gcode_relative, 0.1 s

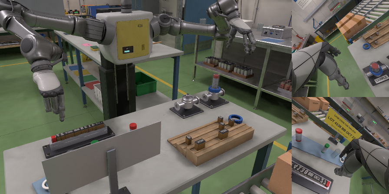R 559 -556 171, 5 -1 -100, 100 -4 5, 26, tips 14 21 134, 16 80 136, 7 47 80, -11 43 71. L 598 310 273, 0 0 -100, -100 0 0, 104, tips 9 10 133, 25 -112 135, 7 -113 135, -11 -113 131. Base. Camera 1262 -680 548, -75 50 -44, 56 83 -1

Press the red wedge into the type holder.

M2
